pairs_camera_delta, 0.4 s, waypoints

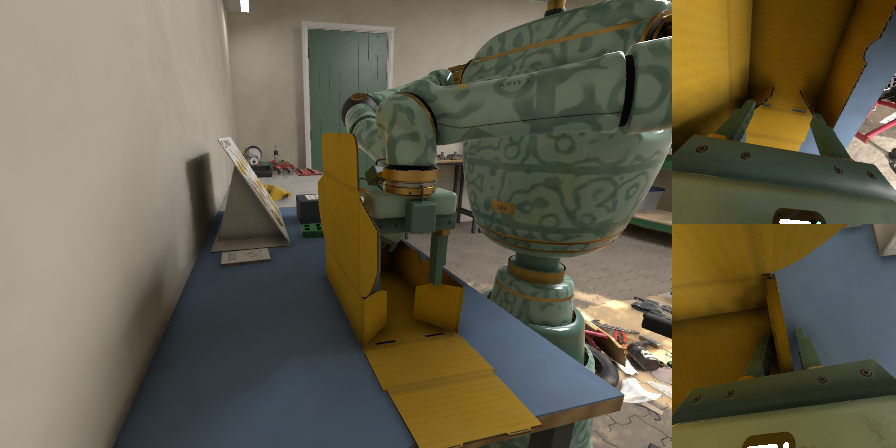R 34 77 675, -52 80 30, -23 -47 85, 32. L 96 75 458, 1 96 26, 98 -6 19, 78. Base. Camera 278, -1 -96 -27

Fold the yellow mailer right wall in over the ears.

R: position x=-1 y=+10 z=+4 rotation rx=+1.2 ry=-0.3 rz=+1.5 | L: position x=+1 y=-2 z=-1 rotation rx=+0.2 ry=+0.0 rz=-0.2 grip=+1 | base forward=+0 left=+0 turn_left=+0.0
